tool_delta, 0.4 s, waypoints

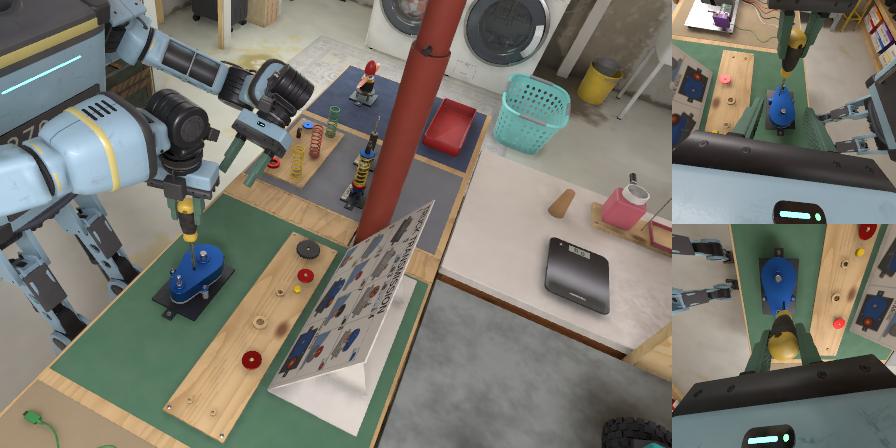R -174 631 595, 1 100 -1, 99 -1 -16, 32. L -100 615 708, -43 61 -67, -84 0 54, 55. Base. Camera 884, 12 71 69, 99 -16 0

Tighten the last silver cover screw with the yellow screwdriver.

R505483503499500408468 L500500500500500500500 B500500500
